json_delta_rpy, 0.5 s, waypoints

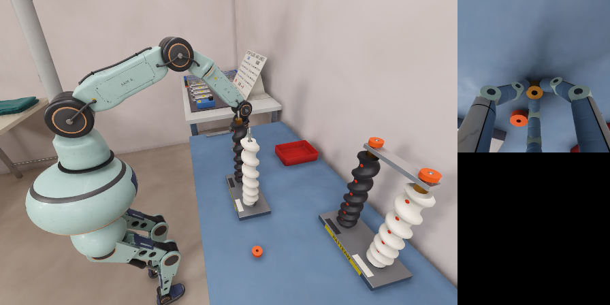R 566 -58 18, -1 -1 -100, 92 -40 -1, 19, tips 0 -15 147, 16 9 146, -15 10 147. Base. Camera 78 -774 619, 41 72 -56, 84 -53 -7

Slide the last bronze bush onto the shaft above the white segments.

{"arm": {"position": {"x": 11.6, "y": -19.1, "z": 60.0}, "grip": 0.03, "thumb": {"thumb_x": 0.0, "thumb_y": 7.5, "thumb_z": -3.4}, "index": {"index_x": -6.7, "index_y": -4.1, "index_z": -3.5}, "middle": {"middle_x": 7.4, "middle_y": -5.2, "middle_z": -3.7}}, "base": {"forward": 0.0, "left": -0.1, "turn_left": 0.0}}
